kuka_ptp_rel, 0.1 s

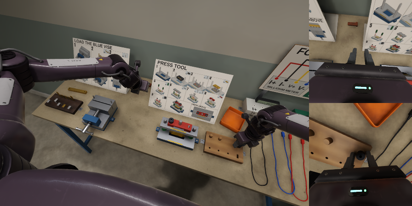R joints 79 34 -124 63 -49 9 -85, 536 -304 887, 0 0 -100, 49 -87 0, 37. L joints 82 53 -104 94 -43 -26 -58, 616 260 1042, 54 0 -84, 0 -100 0, 23. Torso joints 914. Base. Camera 128 24 1617, 57 19 -80, 32 -95 0

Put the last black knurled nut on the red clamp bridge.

R: GRIP(0.0)
